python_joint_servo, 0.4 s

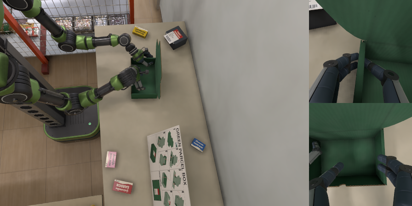R joints -11 14 109 33 -90 106, 599 -72 925, 37 -2 -93, -6 -100 0, 75, tips 0 -47 146, 12 46 147, -12 46 146. L joints -5 9 90 47 -60 63, 688 103 842, 75 -5 -66, -6 -100 0, 3, tips 0 10 145, 12 -10 146, -12 -10 147. Torso joints 596. Base. Camera 504 -596 2103, 12 30 -95, 99 -14 8
right.servo_j([-0.191, 0.238, 1.896, 0.582, -1.578, 1.857])
right.gripper.move(0.075)
right.move_thumb(0.000, -0.047, 0.146)
right.move_index(0.012, 0.046, 0.147)
right.move_middle(-0.012, 0.046, 0.146)
left.servo_j([-0.085, 0.164, 1.566, 0.818, -1.040, 1.093])
left.gripper.move(0.003)
left.move_thumb(0.000, 0.010, 0.145)
left.move_index(0.012, -0.010, 0.146)
left.move_middle(-0.012, -0.010, 0.147)
torso.move(0.596)
base.move(0.000, 0.000, 0.000)

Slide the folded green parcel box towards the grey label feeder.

right.servo_j([-0.191, 0.234, 1.905, 0.581, -1.580, 1.858])
right.gripper.move(0.076)
right.move_middle(-0.012, 0.046, 0.147)
left.servo_j([-0.086, 0.158, 1.575, 0.818, -1.040, 1.096])
left.gripper.move(0.000)
left.move_thumb(0.000, -0.013, 0.132)
left.move_index(0.012, 0.007, 0.138)
left.move_middle(-0.012, 0.009, 0.137)
base.move(0.058, 0.013, -0.001)
